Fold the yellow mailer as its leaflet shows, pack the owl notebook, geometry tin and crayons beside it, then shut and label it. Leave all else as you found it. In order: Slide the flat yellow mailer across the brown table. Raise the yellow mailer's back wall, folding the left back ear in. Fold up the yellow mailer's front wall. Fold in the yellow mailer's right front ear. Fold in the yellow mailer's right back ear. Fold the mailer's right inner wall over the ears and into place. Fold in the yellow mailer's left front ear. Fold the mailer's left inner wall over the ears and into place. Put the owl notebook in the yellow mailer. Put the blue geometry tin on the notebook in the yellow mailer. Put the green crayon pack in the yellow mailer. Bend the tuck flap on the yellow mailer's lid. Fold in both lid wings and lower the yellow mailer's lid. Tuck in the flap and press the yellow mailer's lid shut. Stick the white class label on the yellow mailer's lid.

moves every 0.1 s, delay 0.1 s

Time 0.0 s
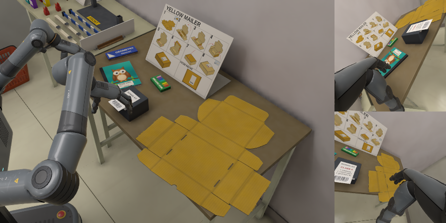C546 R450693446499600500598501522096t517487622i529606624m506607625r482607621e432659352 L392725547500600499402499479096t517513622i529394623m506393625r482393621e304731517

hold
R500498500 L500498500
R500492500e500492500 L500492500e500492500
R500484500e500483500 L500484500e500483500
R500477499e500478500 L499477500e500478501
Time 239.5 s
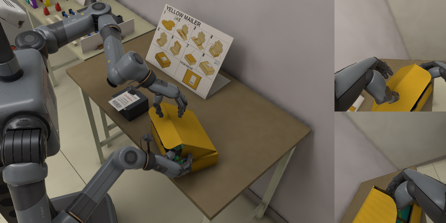C546 R515723418562532572565532431002t517540621i524556623m506561624r486559620e409724340 L502698439508599489400508499049t516486624i527421625m506420624r484420621e439654530

L508505472509494506500
L505509481506496502500
L503513489504498499500
L501517496502499496500
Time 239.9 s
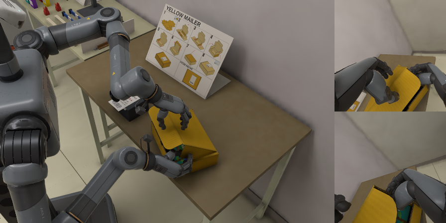C546 R515723417562532572565532431002t517540621i524556623m506561624r486559620e409724340 L504702430503600500400503493049t516486624i527421625m506420624r484420621e447652516

L500518499501500495500
L501512500500500497500
L501505500
hold
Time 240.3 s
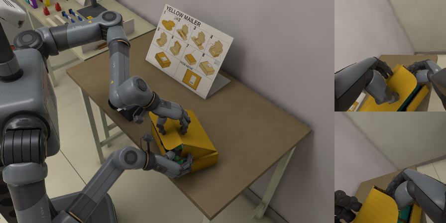C546 R515723418562532572565532431002t517540621i524556623m506561624r486559620e409724340 L503706430508600501401508493050t516487624i527420625m506420624r484420621e447654516

hold
R501504500t502515494i499493497m500496498r500499500 L502502499500500500500
R501498500t501505498i500498499m500499499
R501497500t500499500i500501500m500501500r500501500 Lt501500499
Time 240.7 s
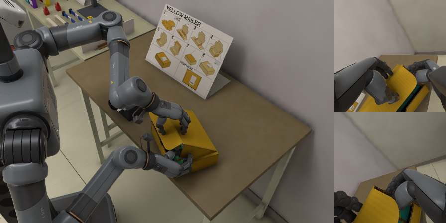C546 R515722418561533572564533431003t516540620i524556623m506562624r486558620e409724340 L503707430508600501401508493050t517487624i527420625m506420624r484420621e447654516

Rt500498500i500501500r500502500
Rt501498500i500501500m500501500r500503500
R499498500t501498500i500502500m500503500r500503500 Lt501499500
Rt501492501i501506500m500506500r499507500
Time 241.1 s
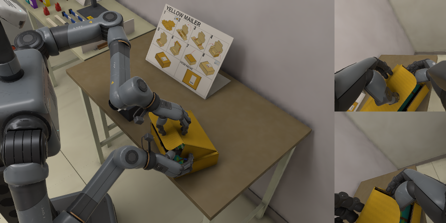C546 R515722418560532573564534431007t516538620i525558623m506564624r486561620e409724340 L504706430508600501401508493051t517488623i527420625m506420624r484420621e447654516

Rt501486502i501510501m500507500r499509501
Rt501483503i501509502m500505501 Lt501498501
Rt501484503i501506502 L500502501t501497501
Rt502488502i500503501r500502500
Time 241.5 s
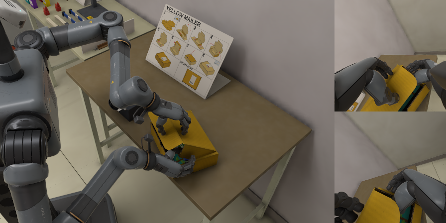C546 R515722417560532573565534432030t516523623i525569625m506571624r485569621e409724340 L504706430508600501401508493052t516489624i527420625m506420624r484420621e447654516

Rt502492501r500502500 Lt502496500
R499499500498499499500i500501500r500503500 Lt502495500
R498497498495495495500t502497500
R496496496492492491500t502499500 Lt502494500
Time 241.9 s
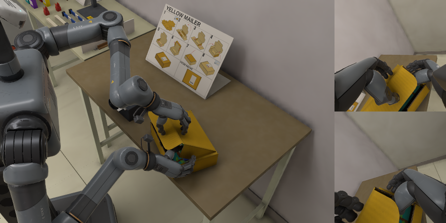C546 R515721417559532574569529433036t516517624i526570625m506571625r485571621e408723338 L503706430508600501401508493052t516489624i527420625m506420624r484420621e447654516

R495496496492491490500t502500500r500500501e493487482
R495496496491491489500t502501500r500499500e494486482 Lt502493500
R495497496491490489500t501502500
R494496495493490491500t501503499
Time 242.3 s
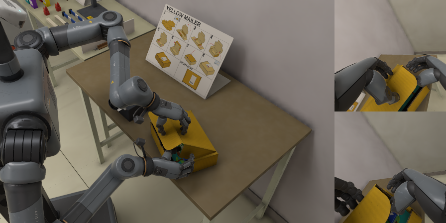C546 R513720416554532578579510440036t518518624i526570625m506571625r485571621e406718333 L503706430508600501401508493050t517487624i527420625m506420624r484420621e447654516

R492493493495491494500t499504499
R490492492497493497500
R491493492499495499500t499502500
R495493490500496500500 Lt500498499
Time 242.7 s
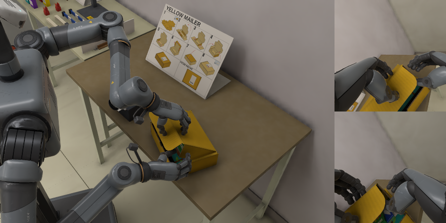C546 R508716413546533582587500451032t517522623i526570625m506571625r485571621e401710324 L503707430508600501401508493047t518484624i527420625m506420624r484420621e447654516

R502495484500495500500 Lt500499499
R506496480500495500500
R507497478500496500500 Lt500501500
R506497481500497500500e499483489 Lt500501500
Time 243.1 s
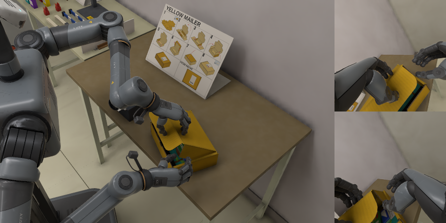C546 R510714405540533585590500457031t517523624i526570625m506571625r485571621e399702318 L504707430508600501401508493047t518484623i527420625m506420624r484420621e447654516

R504498490
Lt499501500
hold
Lt499502501
hold
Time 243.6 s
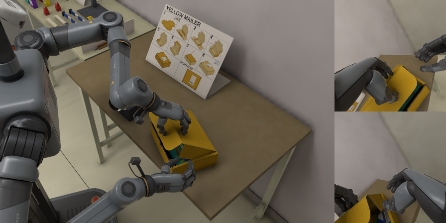C546 R511714402539533586591500458031t517523624i526570625m506571625r485571621e399699317 L504707430508600501401508493048t517485623i527420625m506420624r484420621e447654516

R500500501500499500500t499499500i500502500m500502500r500502500
R506503502498494499500t499493500i501508500m500507500r499507500
R514506503494488498500t500487500i501513500m500513500r499512500
R519508503492484497500t500483500i502516500m500516500r499514500
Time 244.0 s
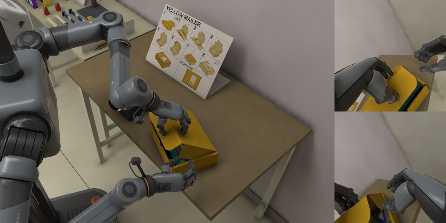C546 R512715403534535587593498464039t517519624i526575625m506575625r485575621e405696315 L503707430508600501401508493050t517487624i527420625m506420624r484420621e447654516

R520509503492483497500t500482500i502517500m500517500r498517500
R519509503492483498500t500486500i501514500m500514500r499514500
R519507503492484498500
R519507503492484497500t500496500r500504500
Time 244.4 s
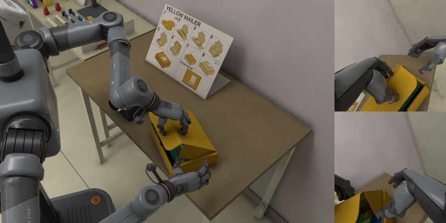C546 R520719404513544589599491490079t517499624i528595625m506595625r483594621e421687312 L504707430508600501401508493050t517487624i527420625m506420624r484420621e447654516

R519508504492483497500
R519508504492483497500 Lt500500499
R519508504492484497500e534491511
R518508504492484497500e533495514 Lt500499499
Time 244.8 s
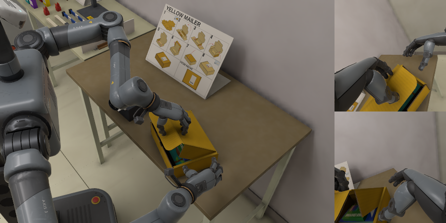C546 R528723406492554584598487518083t517497624i528597625m506597625r483596621e437681316 L504707430508600501401508493050t517487624i527420625m506420624r484420621e447655516

R518507504492484498500e533497517 Lt500499500
R519507504491484498500
R519508505491484497500
R518508506492483497500
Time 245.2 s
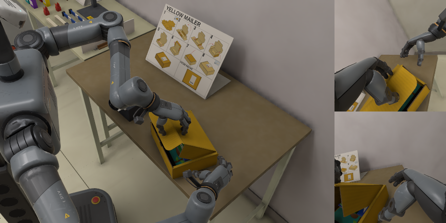C546 R534727407477563574591487540083t517497624i528597625m506597625r483596621e448681322 L504707430508600501401508493050t517487623i527420625m506420624r484420621e447654516

R518508506492483497500 Lt500499500
R517510508492484497500
R514512512492485497500
R507515518494489498500
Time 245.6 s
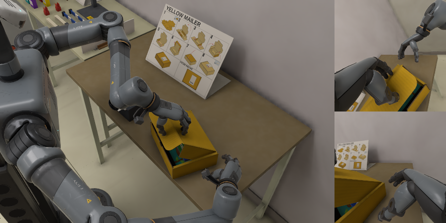C546 R542732410461573556574490566083t517497624i528597625m506597625r483596621e466683339 L504707430508600501401508493050t517487623i527420625m506420624r484420621e447654516

R499517523497495499500
R493517523499498499500 Lt500498500
R491514519
R490510513
